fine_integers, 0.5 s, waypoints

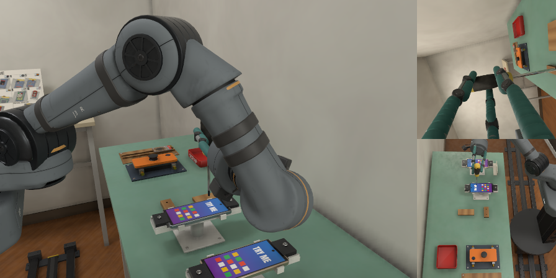R 541 -70 1106, 21 98 1, 48 -9 -87, 45. Base. Camera 241 -630 1307, 44 84 -33, 88 -47 -2
54122,-7015,110563,-15718,-2327,-5652,4525,0,0,0

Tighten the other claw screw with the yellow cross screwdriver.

59319,-7459,109633,-15332,-3644,-4382,3235,1,38,1
